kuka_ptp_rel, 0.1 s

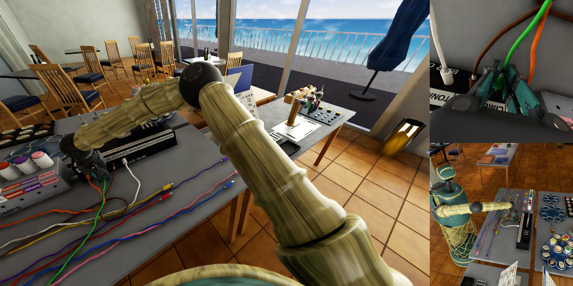R joints 113 -12 61 81 -77 -55 65, 703 375 869, 26 12 -96, -41 91 0, 16. Torso joints 567. Base. Camera 134 -19 1428, 76 -18 -62, -22 -97 0

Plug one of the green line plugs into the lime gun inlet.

PTP_REL {A1 -0.11, A2 -0.18, A3 0.03, A4 -0.47, A5 0.16, A6 -0.11, A7 -0.30}
GRIP(0.0)
